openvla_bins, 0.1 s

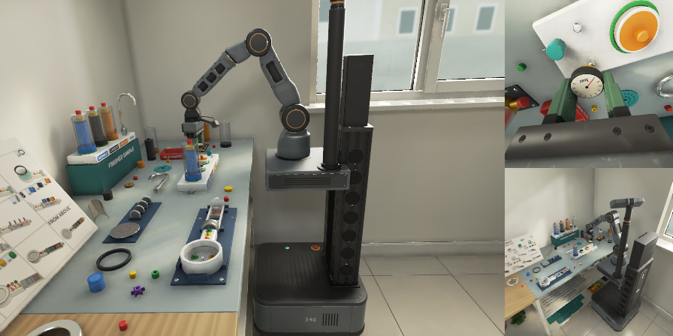R -238 -97 1276, 4 94 35, -19 35 -92, 38. Base. Camera 427, -4 -94 -35

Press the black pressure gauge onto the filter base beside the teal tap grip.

127 129 128 128 128 128 1 128 128 128
